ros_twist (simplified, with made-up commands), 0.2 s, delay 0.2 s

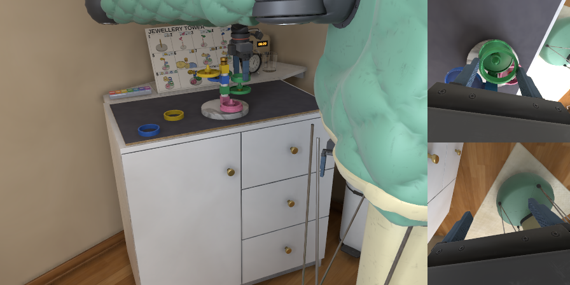R 442 -82 656, -14 10 -98, -56 -83 0, 110. L 754 196 945, 0 -1 -100, -98 -21 0, 73. Camera -634 472 1329, 90 -11 -42, -13 -99 -3

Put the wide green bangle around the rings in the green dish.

right_twist: {linear: {x: 0.000, y: 0.001, z: 0.000}, angular: {x: 0.00, y: 0.00, z: 0.00}}
right_gripper: {position: 0.110}
left_twist: {linear: {x: 0.000, y: 0.003, z: 0.001}, angular: {x: 0.00, y: 0.00, z: 0.00}}
left_gripper: {position: 0.067}
